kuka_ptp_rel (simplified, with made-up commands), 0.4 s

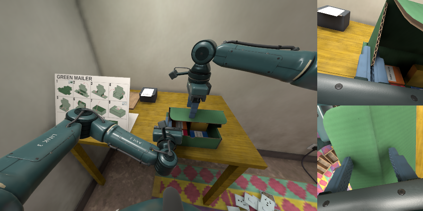R joints 108 27 -94 91 107 -94 -25, 463 -87 974, -1 1 -100, 100 -1 -1, 62. L joints 75 14 -109 115 -14 -103 105, 489 -1 885, 100 -2 -9, -2 -100 0, 2. Torso joints 289. Base. Camera 116 9 1233, 81 8 -58, 10 -100 0

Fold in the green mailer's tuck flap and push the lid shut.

R: PTP_REL {A1 -2.11, A2 0.38, A3 -0.37, A4 1.09, A5 -5.20, A6 3.04, A7 0.29}
R: GRIP(60.5)
L: PTP_REL {A1 0.06, A2 0.00, A3 0.05, A4 0.13, A5 0.03, A6 -0.11, A7 -0.07}
L: GRIP(0.0)
